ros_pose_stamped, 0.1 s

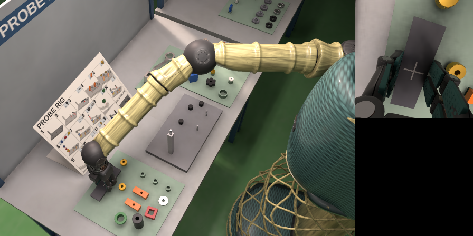R 824 300 30, 0 1 -100, -98 20 0, 45. Base. Camera 401 727 1281, 16 -53 -83, -95 -31 1
pose: {position: {x: 0.8236, y: 0.3000, z: 0.0304}, orientation: {x: -0.634, y: 0.773, z: 0.003, w: 0.003}}
gripper: {position: 0.0446}
base: {forward: 0.0000, left: 0.0000, turn_left: 0.000}

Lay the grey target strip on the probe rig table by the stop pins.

pose: {position: {x: 0.8142, y: 0.2844, z: 0.0770}, orientation: {x: -0.635, y: 0.773, z: 0.003, w: 0.003}}
gripper: {position: 0.0311}
base: {forward: -0.0001, left: 0.0000, turn_left: 0.000}
